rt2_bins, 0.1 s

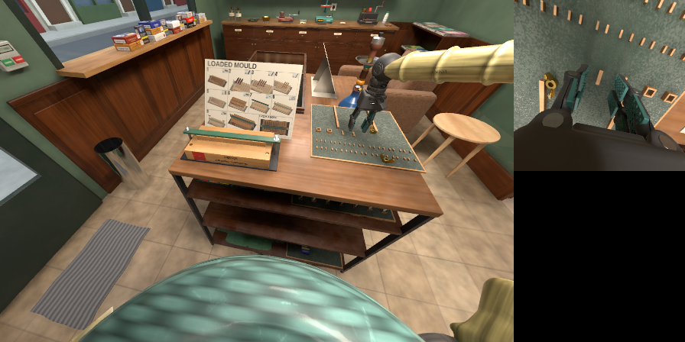R 843 -351 60, 0 -1 -100, 8 100 -1, 44. Camera 128 9 492, 66 9 -74, 13 -99 0

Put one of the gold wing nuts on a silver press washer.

0 128 128 124 128 128 128 205
